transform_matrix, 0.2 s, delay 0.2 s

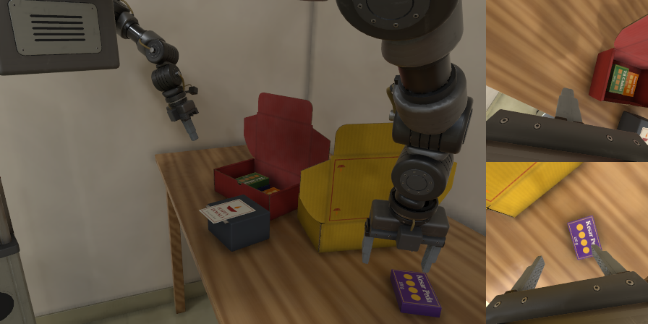R 453 -536 92, 24 18 -95, 58 -81 -1, 90. L 515 216 148, 30 -20 -93, -1 -98 20, 0. Base. Camera -111 -777 475, 61 72 -34, 76 -65 0
right matrix: 0.779 0.580 0.238 0.453 0.552 -0.815 0.179 -0.536 0.298 -0.008 -0.955 0.092; gripper: 0.090
left matrix: 0.952 -0.009 0.305 0.515 0.053 -0.979 -0.196 0.216 0.300 0.203 -0.932 0.148; gripper: 0.000
base: 0.000 0.000 0.000

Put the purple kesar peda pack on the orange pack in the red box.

right matrix: 0.741 0.625 0.245 0.499 0.593 -0.781 0.196 -0.562 0.314 0.000 -0.949 0.076
left matrix: 0.953 -0.009 0.304 0.515 0.053 -0.979 -0.196 0.216 0.300 0.203 -0.932 0.148; gripper: 0.003
